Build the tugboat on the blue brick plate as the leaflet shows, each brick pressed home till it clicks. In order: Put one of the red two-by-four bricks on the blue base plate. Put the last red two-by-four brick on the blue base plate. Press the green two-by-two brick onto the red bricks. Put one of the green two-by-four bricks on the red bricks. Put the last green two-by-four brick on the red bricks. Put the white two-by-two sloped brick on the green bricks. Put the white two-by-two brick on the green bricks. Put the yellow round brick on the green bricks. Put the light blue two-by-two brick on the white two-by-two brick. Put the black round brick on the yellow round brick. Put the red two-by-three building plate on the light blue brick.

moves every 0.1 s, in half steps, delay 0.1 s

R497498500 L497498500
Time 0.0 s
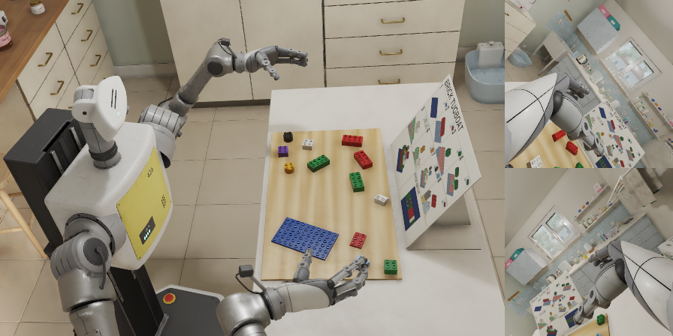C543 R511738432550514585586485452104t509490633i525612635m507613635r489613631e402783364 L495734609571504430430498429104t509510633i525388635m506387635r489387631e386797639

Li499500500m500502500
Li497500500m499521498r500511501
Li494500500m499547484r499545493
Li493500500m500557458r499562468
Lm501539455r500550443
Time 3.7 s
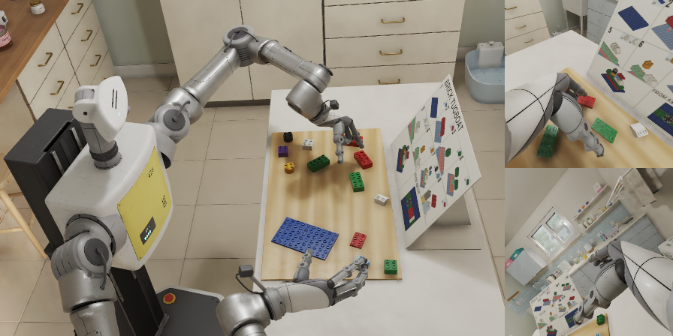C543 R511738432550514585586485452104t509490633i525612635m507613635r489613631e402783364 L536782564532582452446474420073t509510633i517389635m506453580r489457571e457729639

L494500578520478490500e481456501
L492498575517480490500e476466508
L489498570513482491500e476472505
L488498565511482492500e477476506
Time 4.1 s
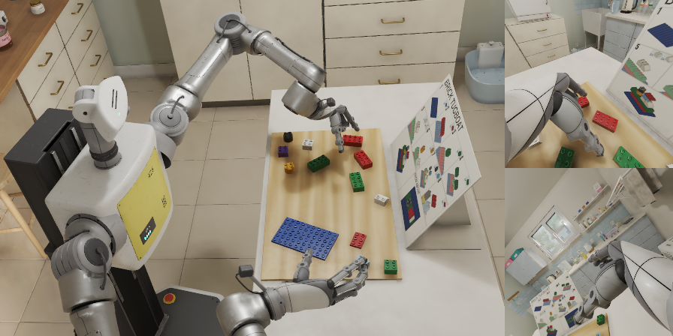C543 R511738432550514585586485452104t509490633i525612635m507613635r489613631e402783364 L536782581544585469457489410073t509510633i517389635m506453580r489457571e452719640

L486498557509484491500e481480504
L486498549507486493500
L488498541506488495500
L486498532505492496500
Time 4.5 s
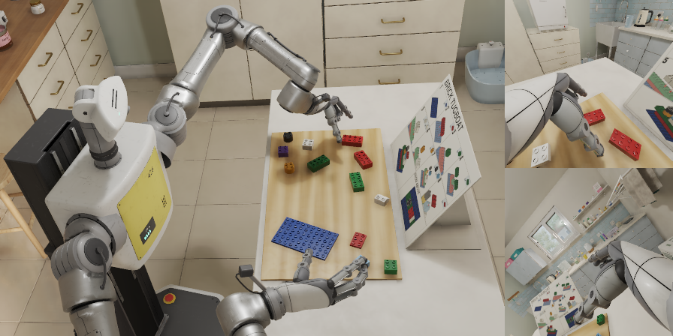C543 R511738432550514585586485452104t509490633i525612635m507613635r489613631e402783364 L534782594552583480467497406073t509510633i517389635m506453580r489457571e446714641

L489498523503494498500
L492498513
L496498505500498500500
L498498501
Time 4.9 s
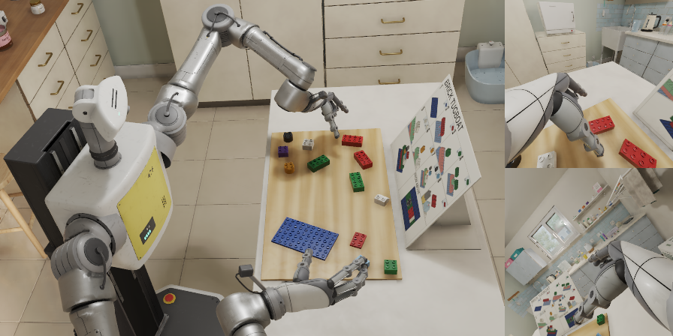C543 R511738432550514585586485452104t509490633i525612635m507613635r489613631e402783364 L532782599554583484472500404073t509510633i517389635m506453580r489457571e443713642

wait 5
L496496498
hold
hold
hold
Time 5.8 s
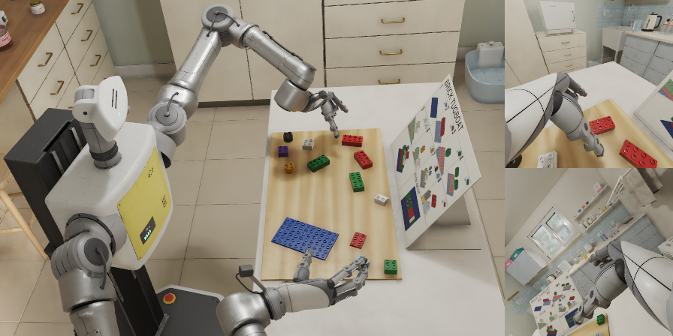C543 R511738432550514585586485452104t509490633i525612635m507613635r489613631e402783364 L532782599554583484472500404073t509510633i517389635m506453580r489457571e443713643

L497510500t501496501i500503501
L498524501t501492501i499506501
L498530501t502490500i500509500
L497524500500500497500t502490500i500509500
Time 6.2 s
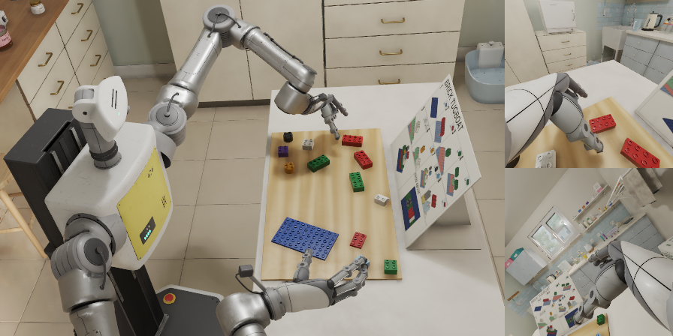C543 R511738432550514585586485452104t509490633i525612635m507613635r489613631e402783364 L532786599554583484472500404063t510504634i516395636m506453580r489457571e444714642

L496512498t502490500i500509500
Lt502490500i500509500
L497498500t502490500i500510500
Lt502490500i500510499
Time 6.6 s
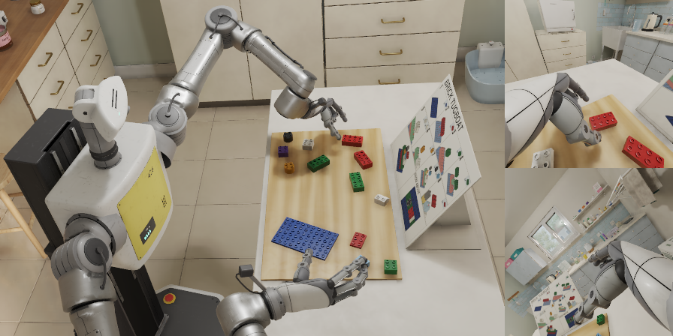C543 R511738432550514585586485452104t509490633i525612635m507613635r489613631e402783364 L532788599555582484472500404044t512490634i516408636m506453580r489457571e445715642

Lt500496500i500504500
Lt501484498i501515498m500500497r500500498
Lt500501500i500502500m500499500r501500500
L500500497t500501500i500502500m500500501r500500501
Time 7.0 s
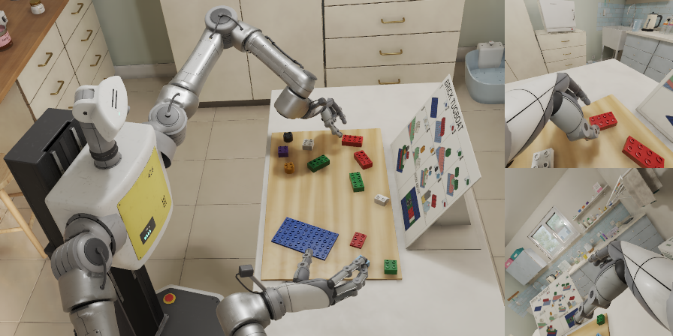C543 R511738432550514585586485452104t509490633i525612635m507613635r489613631e402783364 L532788599555582484472500404024t514477633i517421635m506453578r489457570e445715642

L505504496501498502500t500501501i499501501r500500501e517498493
L508508497
L510508497t501496500i500505500
L508512497t501495500i500506500
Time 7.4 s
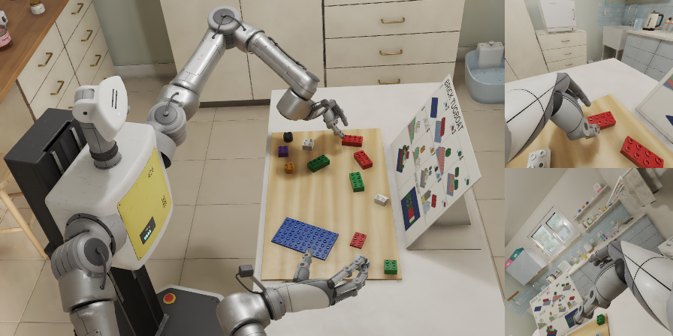C543 R511738432550514585586485452104t509490633i525612635m507613635r489613631e402783364 L534790599554583485473500404025t514479634i516422636m507453580r489457571e447715641

L509512496t501495500i500506500
L514518495t501496500i500506500
L520528493t501496500i500506500
L520532493t501496500i500506500
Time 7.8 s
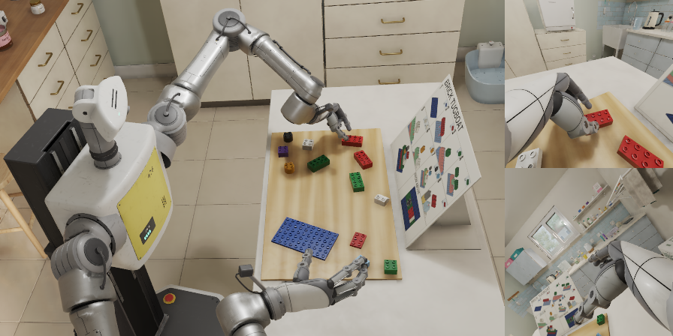C543 R511738432550514585586485452104t509490633i525612635m507613635r489613631e402783364 L537794598554583485473500404016t515474634i517429636m507453580r489457571e451716640

L514526495t500496500i500506500
L505514496t500499500i500503499
Lt500492498i501510497m500500499r500500499
Lm500500498r500500498
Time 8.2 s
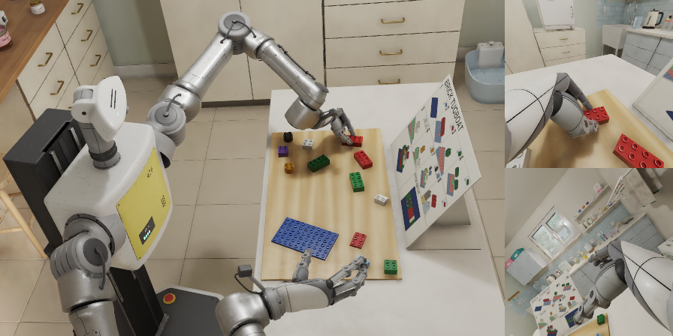C543 R510738432550514585586485452104t509490633i525612635m507613635r489613631e402783364 L539797597555582485473501404014t515473634i516431636m507453580r489457571e455719638

Lm500500497r500500498
Li501509498r500500498
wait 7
L500500500500500500500
hold
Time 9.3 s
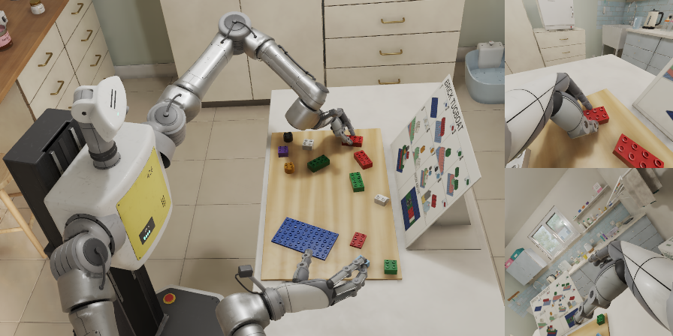C543 R511738432550514585586485452104t509490633i525612635m507613635r489613631e402783364 L539797597555582485473501404014t515472634i516431636m507453577r489457568e455719638

hold
hold
L498498501
hold
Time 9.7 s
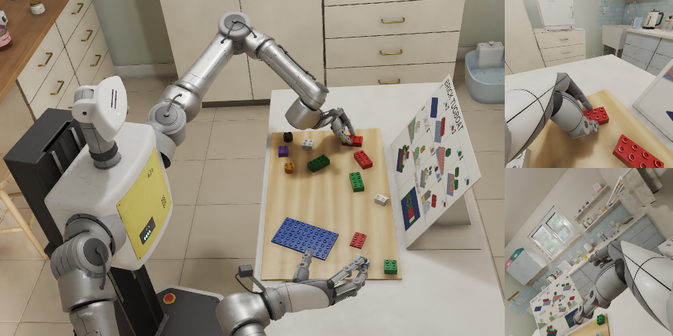C543 R511738432550514585586485452104t509490633i525612635m507613635r489613631e402783364 L539797598555582486473501404014t515473634i516432636m507453577r489457568e455719638

hold
Lt500491499m500500499
Lt500491499
Lt500491498
Lt500491498i501507498
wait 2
Lt500495499i500504499
Lt500499500i500501500
Lt500501500i500499500
Li500499500
Lt500501500i500498500
Lt500501500
L497498500t499504500i499495500
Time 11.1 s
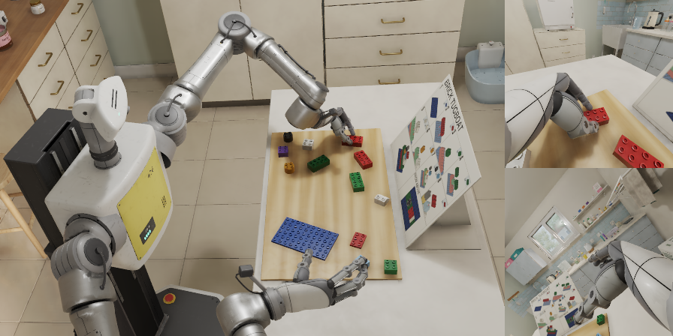C543 R511738432550514585586485452104t509490633i525612635m507613635r489613631e402783364 L539797598555582485473501404015t514474634i517433635m507453576r489457568e454718638

Lt499508500i499487500m500500502r500500501
Lt498510499i499484499r500500502
Li500489500m500500502r500500502
Lt500502500i500496500m500500502r500500502
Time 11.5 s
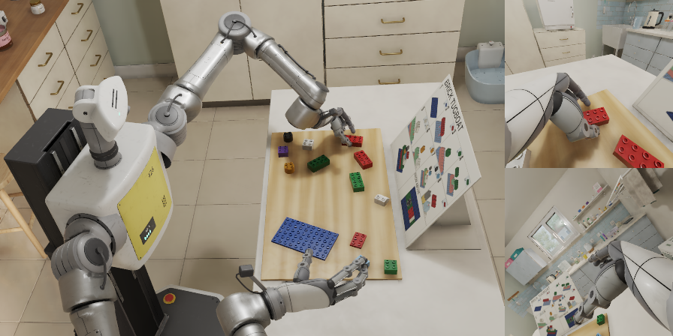C543 R511738432550514585586485452104t509490633i525612635m507613635r489613631e402783364 L539797598555583485473501404032t513483634i516418635m507453578r489457570e454718638

Lt500499500
Lt500497500
Lm500500501
L496496501
L488490501498502501500
L480482502
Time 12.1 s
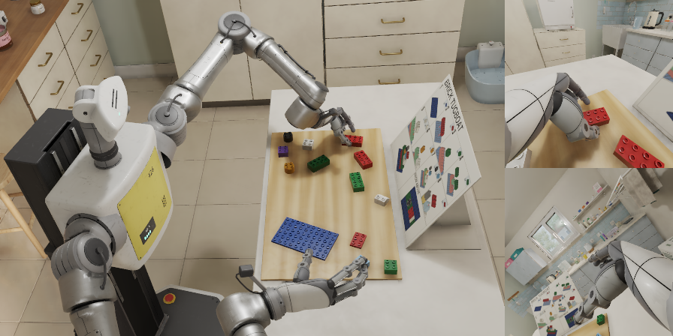C543 R511738432550514585586485452104t509490633i525612635m507613635r489613631e402783364 L539796598554583485473501404032t513482634i516416635m507453580r489457571e454718638

L475474503500500500500
L475468506
L475466506
L479470505
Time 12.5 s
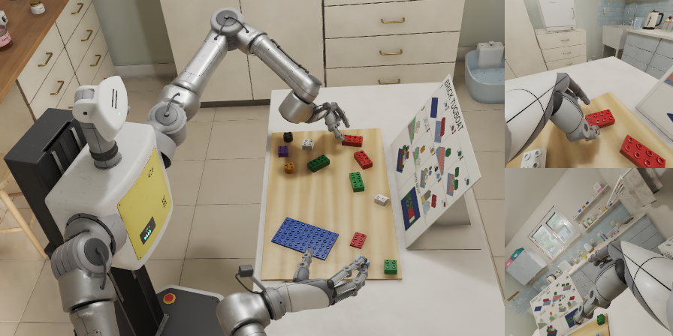C543 R511738432550514585586485452104t509490633i525612635m507613635r489613631e402783364 L534791599554583485473500404032t513482634i516416635m507453580r489457571e449716641

hold
L496494501
hold
hold
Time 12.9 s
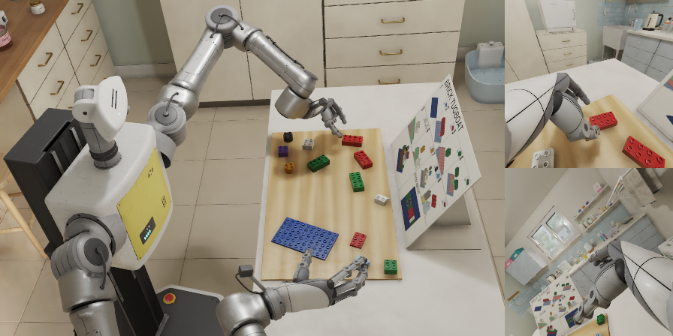C543 R511738432550514585586485452104t509490633i525612635m507613635r489613631e402783364 L532788599554583485473500404032t513482634i516416635m507453580r489457571e446714642

hold
L496496501
hold
hold
hold
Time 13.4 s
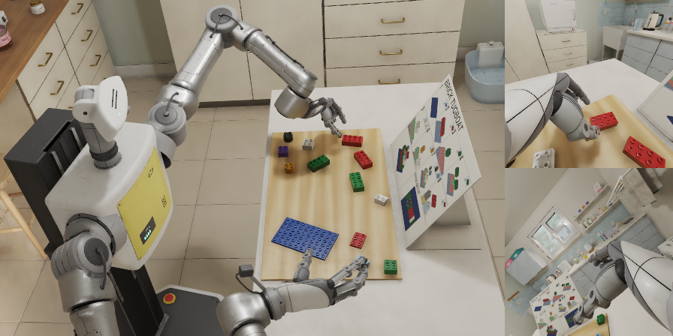C543 R511738432550514585586485452104t509490633i525612635m507613635r489613631e402783364 L532788600554583485473500404032t513482634i516416635m507453580r489457571e445714642

L513514493t500498500i500503500
L526530489t500497500i500505500
L531540488t500497500i500505500
L527538490t500497500i500505500
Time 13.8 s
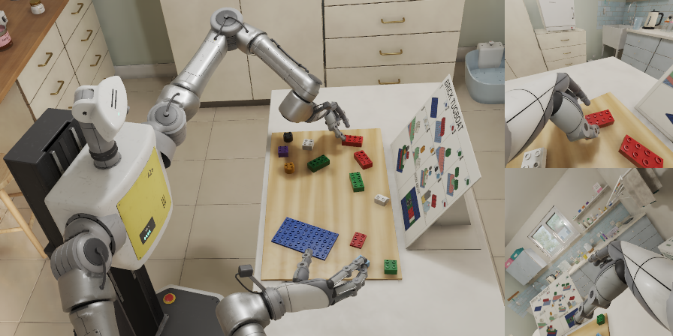C543 R511738432550514585586485452104t509490633i525612635m507613635r489613631e402783364 L536793598554583485473500404028t514480634i516419635m507453580r489457571e449716640

L517528493t500497500i500505500
L508518497t500497500i500505500
Lt501497500i500505500
L499500498t501497500i500505500
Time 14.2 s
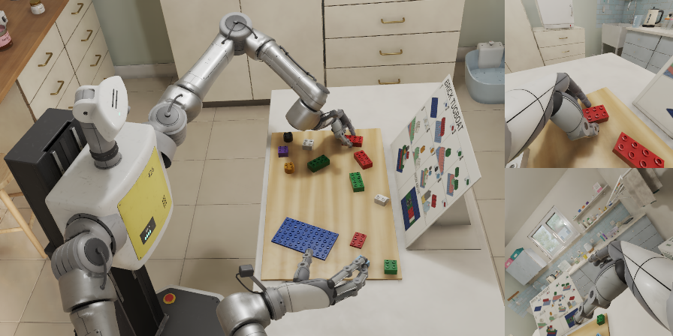C543 R511738432550514585586485452104t509490633i525612635m507613635r489613631e402783364 L539798597554583485473500404021t514477634i516425635m507453580r489457571e455719638

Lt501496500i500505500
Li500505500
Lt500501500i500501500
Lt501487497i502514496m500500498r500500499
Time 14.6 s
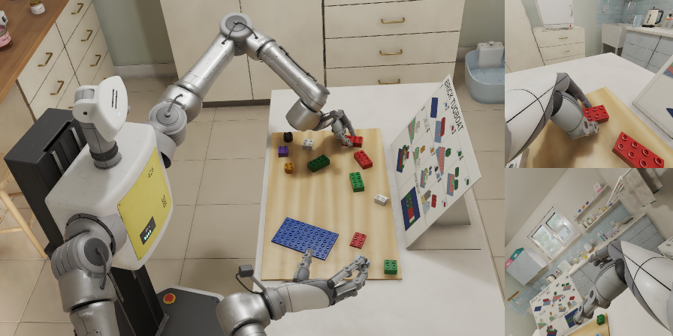C543 R511738432550514585586485452104t509490633i525612635m507613635r489613631e402783364 L539799597554583485473500404017t515474634i516429636m507453580r489457571e455719638

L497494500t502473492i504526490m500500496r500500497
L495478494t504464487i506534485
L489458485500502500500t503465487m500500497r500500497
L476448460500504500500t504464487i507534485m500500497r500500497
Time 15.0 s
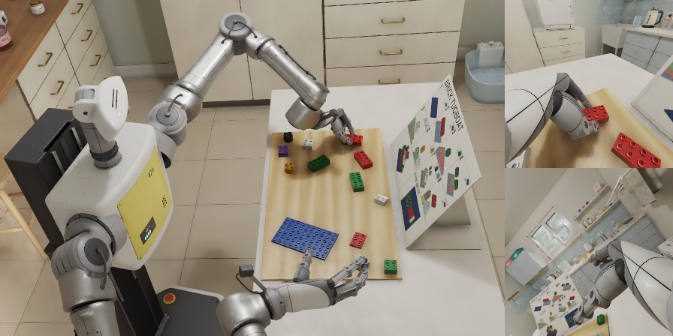C543 R511738432550514585586485452104t509490633i525612635m507613635r489613631e402783364 L539796596554583485473500404014t515473634i516432635m507453577r489457568e455719638

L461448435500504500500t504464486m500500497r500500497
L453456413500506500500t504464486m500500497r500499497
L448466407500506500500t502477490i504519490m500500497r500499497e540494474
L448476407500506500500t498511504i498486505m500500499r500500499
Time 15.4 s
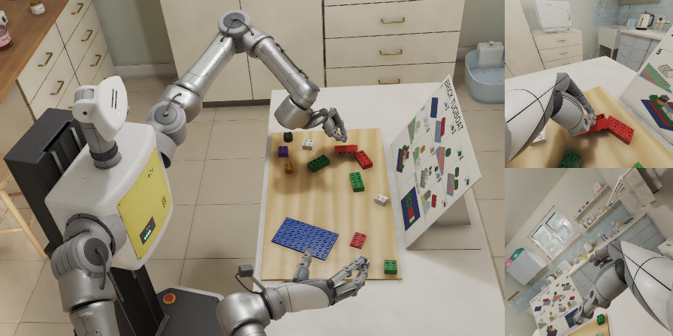C543 R511738432550514585586485452104t509490633i525612635m507613635r489613631e402783364 L531786582554583483469500405000t518458630i519448630m507453573r489456564e456717637

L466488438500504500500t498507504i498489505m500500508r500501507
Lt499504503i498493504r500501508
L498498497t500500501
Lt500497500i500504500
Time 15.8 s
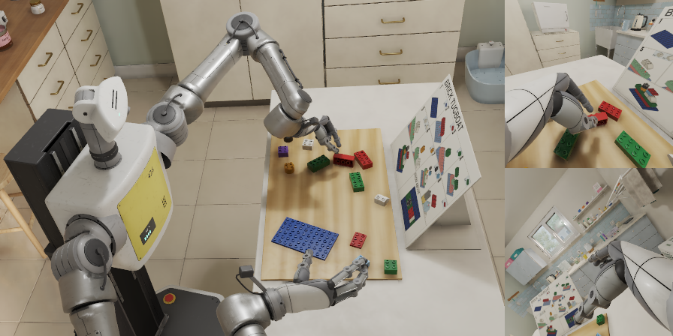C543 R511738432550514585586485452104t509490633i525612635m507613635r489613631e402783364 L526784572553583482467500406002t516464634i517438635m507453580r489457571e462717632

L497498500t501495500i501504500
Li501504500
Lt500499500i500502500
L498502501t499505500i498492500
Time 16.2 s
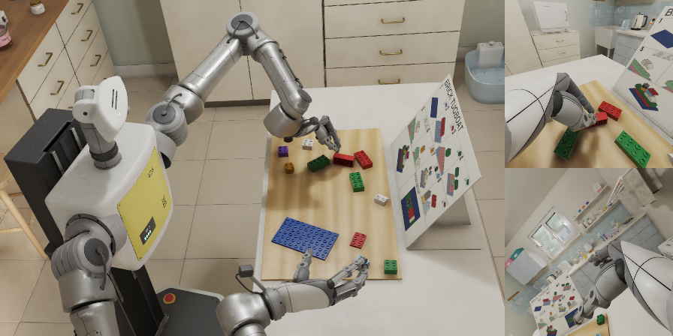C543 R511738432550514585586485452104t509490633i525612635m507613635r489613631e402783364 L526784572553583481467500406000t517459634i518443636m507453580r489457571e462717632

L498508504501504502500t498508500i498488500
L496510505t499510500i499486500
L497512507501504502500t498511500i499488500
L497512507501504502500t498511500i500489500
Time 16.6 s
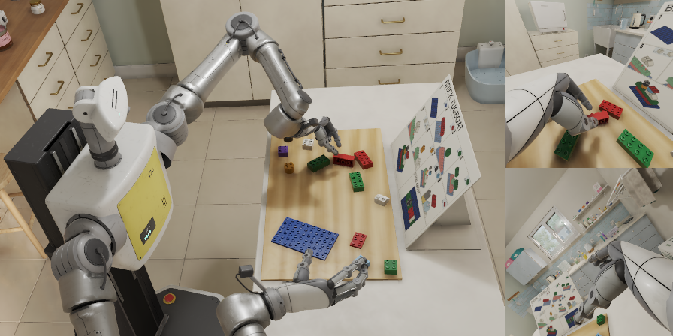C543 R511738432550514585586485452104t509490633i525612635m507613635r489613631e402783364 L525786572552583481465500406012t515469634i517430635m507453580r489457571e462717633

L497512507500506503500t498511500i500489500
L496512505500506503500i500492500
L496512505502504503500
L497508502501502502500
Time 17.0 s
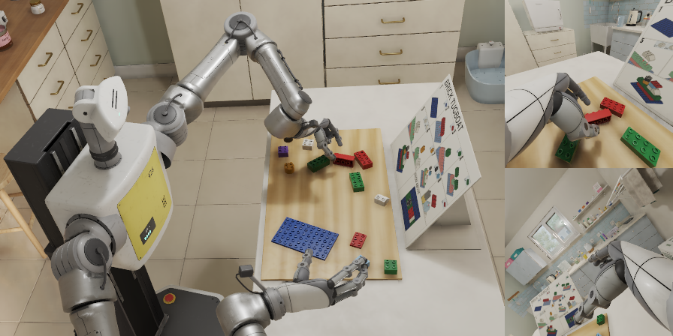C543 R511738432550514585586485452104t509490633i525612635m507613635r489613631e402783364 L525789574550584479461500408030t513481634i516417635m507453580r489457571e460717634

hold
hold
L511516495
L523534488
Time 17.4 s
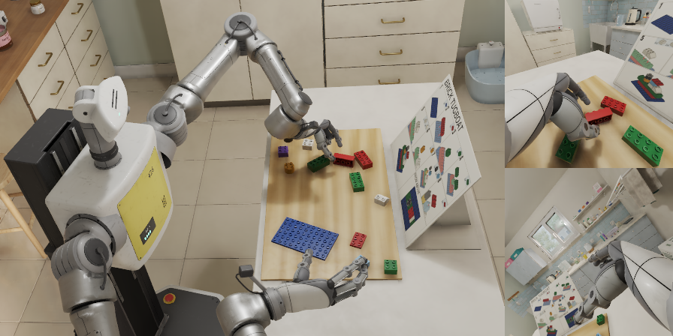C543 R511738432550514585586485452104t509490633i525612635m507613635r489613631e402783364 L525790574549585479461500408031t513482634i516416635m507453580r489457571e460718634

L521538488
L510526490500500500500
L500512493
L494502492
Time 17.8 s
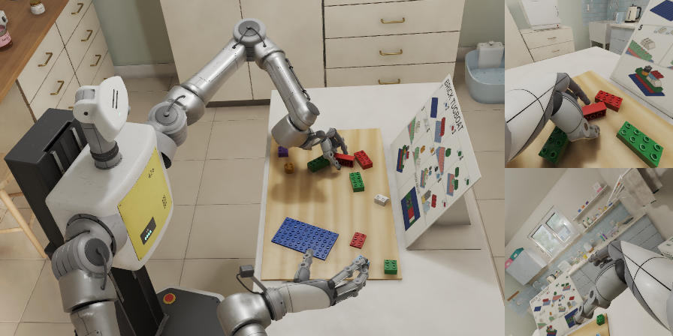C543 R511738432550514585586485452104t509490633i525612635m507613635r489613631e402783364 L529797572549585479461500408031t513482634i516416635m507453580r489457571e465721631

L494494492
L496488491
L496486491
L494488492
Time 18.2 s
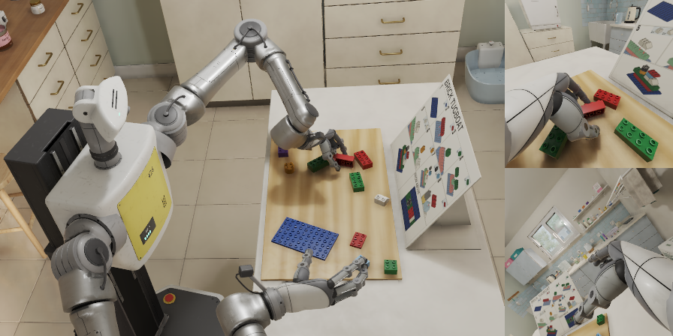C543 R511738432550514585586485452104t509490633i525612635m507613635r489613631e402783364 L529796570549585479461500408031t513482634i516416635m507453580r489457571e467722630

L494488492
L493488490
L495490489
L493492487
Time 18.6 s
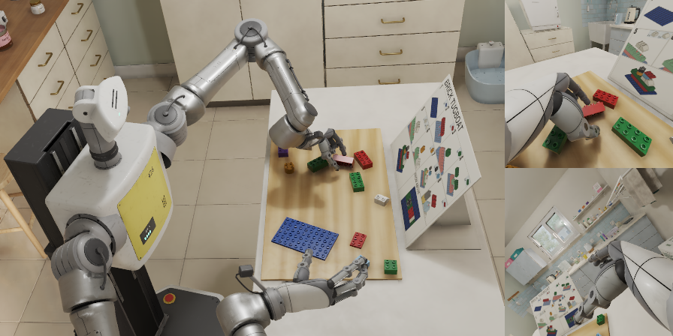C543 R511738432550514585586485452104t509490633i525612635m507613635r489613631e402783364 L528794568549585479461500408031t513482634i516416635m507453580r489457571e467721630

L493492487
L492492486
L493492487
L491494491
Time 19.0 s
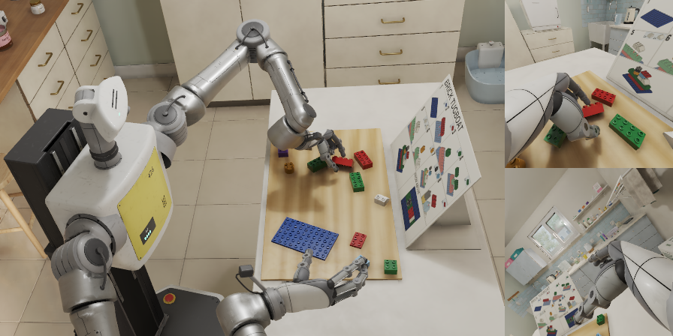C543 R511738432550514585586485452104t509490633i525612635m507613635r489613631e402783364 L527793565549585479461500408031t513482634i516416635m507453580r489457571e469721628

L485488506
L476482522
L471478531
L471480531
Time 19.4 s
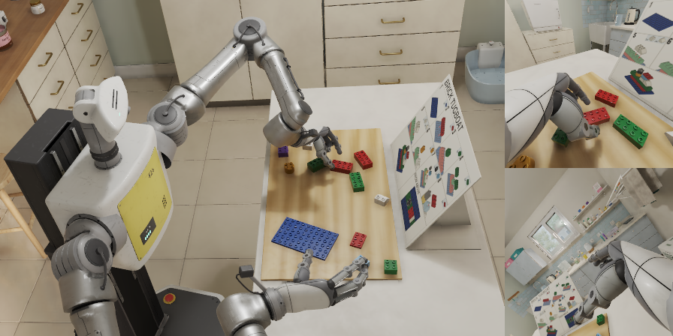C543 R511738432550514585586485452104t509490633i525612635m507613635r489613631e402783364 L523790567549585479461500408031t513482634i516416635m507453580r489457571e467720630

L481486518
hold
hold
hold
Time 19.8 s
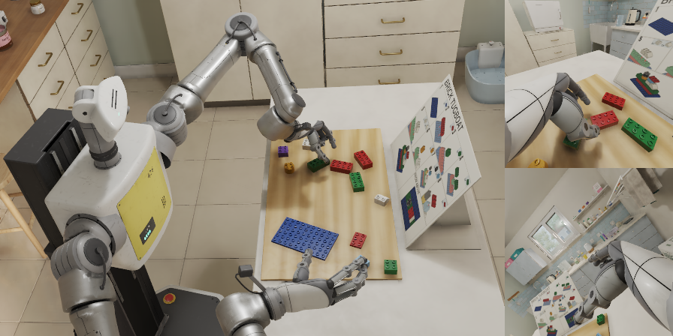C543 R511738432550514585586485452104t509490633i525612635m507613635r489613631e402783364 L520788571549585479461500408031t513482634i516416635m507453580r489457571e461718634

hold
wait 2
L497498502
hold
hold
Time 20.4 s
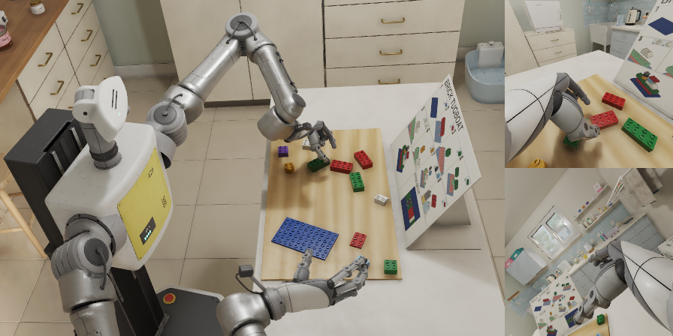C543 R511738432550514585586485452104t509490633i525612635m507613635r489613631e402783364 L520788571549585479461500408031t513482634i516416635m507453580r489457571e461718634

hold
L514520492499500498500t501495500i500503500
L531540485499500496500t501493500i500505500
L536548484i500505500e543524474
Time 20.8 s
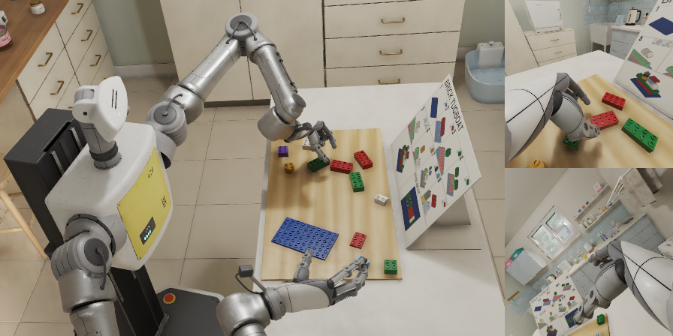C543 R511738432550514585586485452104t509490633i525612635m507613635r489613631e402783364 L521789570549584479461500408029t513480634i516417635m507453580r489457571e462718633

L525540487499500498500t501495500i500505500
L514524492t501496500i500505500
L503512498t501496500i500505500
L500502500t501496500i500505500
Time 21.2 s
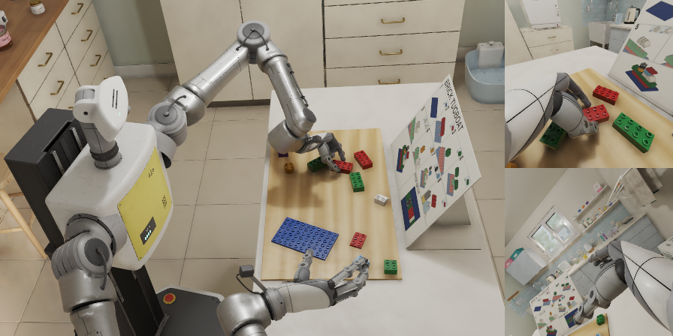C543 R511738432550514585586485452104t509490633i525612635m507613635r489613631e402783364 L527798568550584479461500408019t515473634i516424635m507453580r489457571e469723629

Lt501495500i500505500
Lt501493498i501507498m500500499
Lt502479493i503520493m500500497r500500497
Lt503467487i505532487m500500496
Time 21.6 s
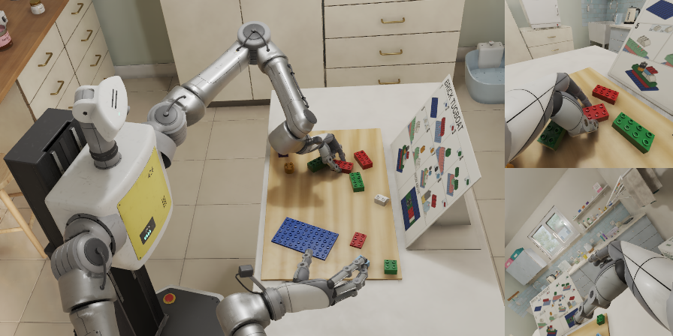C543 R511738432550514585586485452104t509490633i525612635m507613635r489613631e402783364 L528799568550584479461500408014t515471634i517427635m507453580r489457571e469723629

L497498500t504465486i506534486r500500497
Lt503466486m500500497r500500497
Lt504466486m500500497r500500497
L497494500t504466486m500500497r500500497
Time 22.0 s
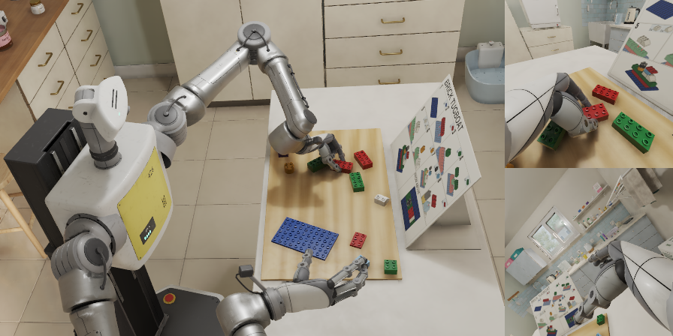C543 R511738432550514585586485452104t509490633i525612635m507613635r489613631e402783364 L528799568550584479461500408013t515469634i516428635m507453575r489457567e469723629

L496472498t503466486m500500497r500499497
L493444490t503466486m500500497r500499497
L482422471500502500500t503466486m500500497r500499497
L467414450500504500500t503466486i506534485m500500497
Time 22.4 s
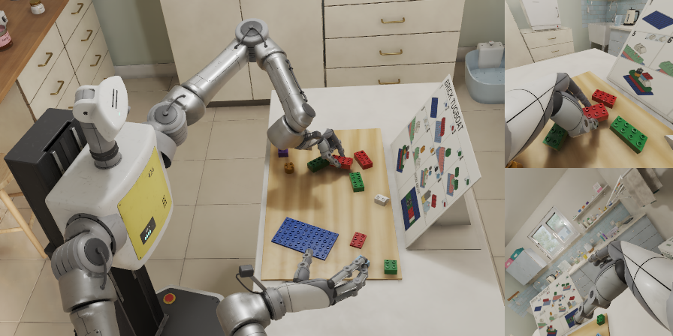C543 R511738432550514585586485452104t509490633i525612635m507613635r489613631e402783364 L527791566550584479461500408012t515469634i516428635m507453571r489456563e468721629

L455422431502504499500t503466486m500499497r500499498
L449438419502504499500t503466486r500498499
L445456409501504502500t503466486e566480421
L440470403501504502500t503466486e573464399
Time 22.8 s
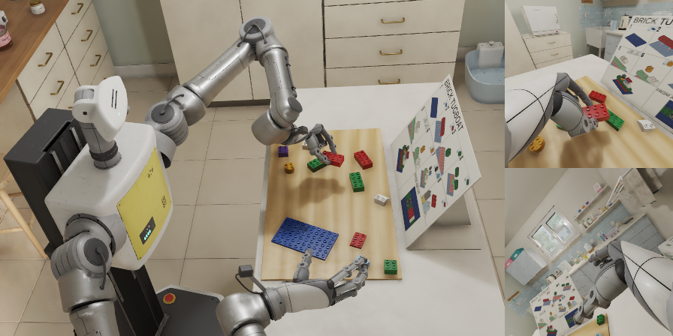C543 R511738432550514585586485452104t509490633i525612635m507613635r489613631e402783364 L517776552550583478458501409013t515469634i520428635m507452568r489454561e473716623

L438482399500504500500t503466486e571452380
L436492401500506500500t504466486e562448364
L436504401t504466486i502534485e554444348
L437516402501504502500t504466486e541444335
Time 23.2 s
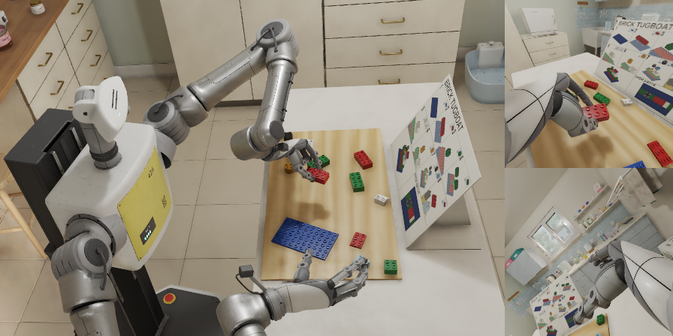C543 R511738432550514585586485452104t509490633i525612635m507613635r489613631e402783364 L505773531550583476455501411013t515469634i520428635m507452568r489453561e487707599

L440532406502504503500t504466486e527452325
L444546412501504502500t505466486e513464326
L450564427501504502500t504466486e500478335
L459574443501504502500t504466486e493494353
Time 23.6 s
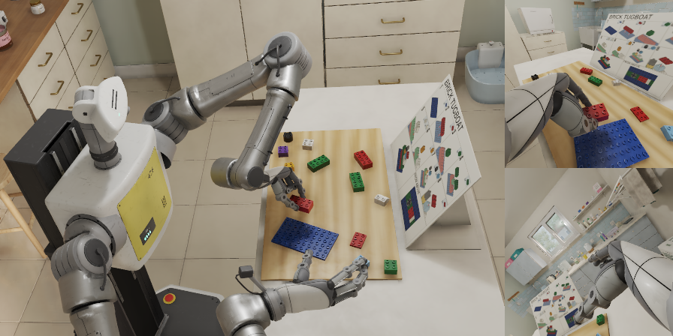C543 R511738431550514585586485452104t509490633i525612635m507613635r489613631e402783364 L493781512549584476453502412013t515469634i517428635m507452568r489453561e494697563

L474568467500504503500t504466486e498516401
L488552487t504466486e504530450
L494528499t504466486
L497510502t504466486
